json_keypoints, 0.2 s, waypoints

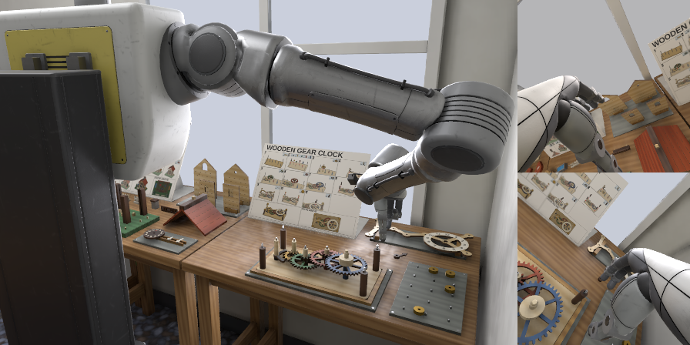R 449 -507 155, 0 0 -100, 100 -6 0, 69, tips 12 10 134, 25 99 135, 6 90 135, -11 43 71. L 649 201 370, 0 0 -100, -100 0 0, 104, tips 9 10 133, 25 -112 135, 6 -113 135, -11 -113 131. Base. Camera -565 -525 607, 90 32 -29, 33 -94 -2
{"right": {"points": [448.5, -507.0, 275.1, 404.3, -503.9, 155.1, 493.0, -509.3, 155.1], "thumb": [11.9, 9.6, 133.7], "index": [25.3, 98.9, 135.5], "middle": [6.4, 90.4, 135.3], "ring": [-10.6, 43.4, 71.1]}, "left": {"points": [649.7, 200.4, 489.6, 587.6, 200.7, 369.7, 711.3, 200.8, 369.4], "thumb": [8.8, 9.9, 133.1], "index": [24.9, -112.5, 134.8], "middle": [6.5, -112.5, 135.3], "ring": [-11.4, -113.2, 131.3]}, "base": [0.0, 0.0, 0.000]}

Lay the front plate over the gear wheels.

{"right": {"points": [505.0, -527.3, 298.2, 469.9, -526.5, 178.2, 540.0, -526.6, 178.1], "thumb": [13.9, 20.7, 133.7], "index": [25.3, 88.2, 135.5], "middle": [6.4, 79.4, 135.3], "ring": [-10.6, 43.1, 70.5]}, "left": {"points": [649.3, 201.3, 489.7, 587.2, 201.2, 369.8, 710.9, 201.3, 369.6]}, "base": [-0.1, 0.2, 0.000]}
